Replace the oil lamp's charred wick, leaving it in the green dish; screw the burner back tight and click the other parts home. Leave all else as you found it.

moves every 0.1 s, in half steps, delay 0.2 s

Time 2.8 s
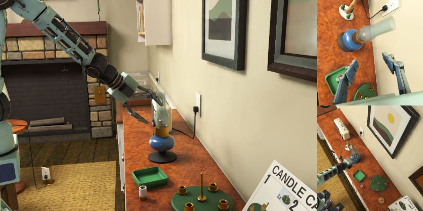C513 R489571535562567540572431504079e391468467

R507428529586564528500e521538404
R493436525577566528500
R477456527567564532500
R470480528549550528500
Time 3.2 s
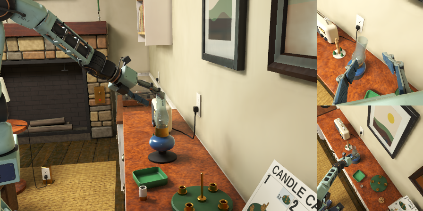C513 R490557541570555545568469433079e395474449

R469498521530534520500
R480504511517520512500
R492502503
R499500502
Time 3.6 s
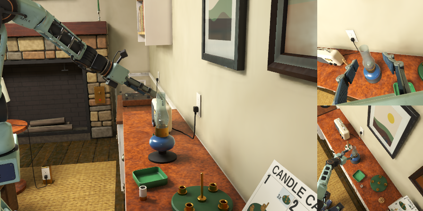C513 R484555546573556539547500412079e396475450

hold
hold
hold
R507504510
R515510520499498502500
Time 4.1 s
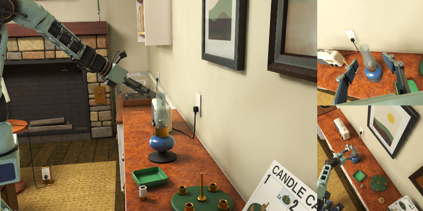C513 R483555546573556539547500412079e396474450

R527520532499496502500
R536526536500496500500
R540530533
R540532529
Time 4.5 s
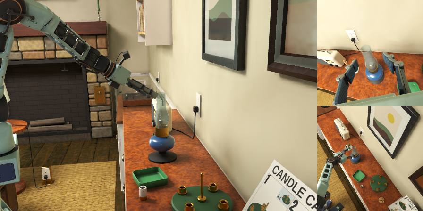C513 R488558551572557540549500413079e405478454

R532526521
R524518515
R516512509
R511510505
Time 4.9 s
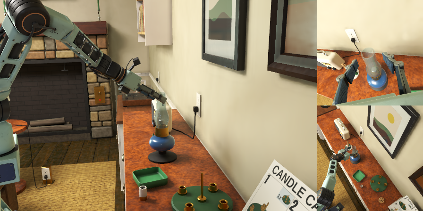C513 R496564557572557541549500413079e416484457

hold
R502500501
hold
R500500500500500500460
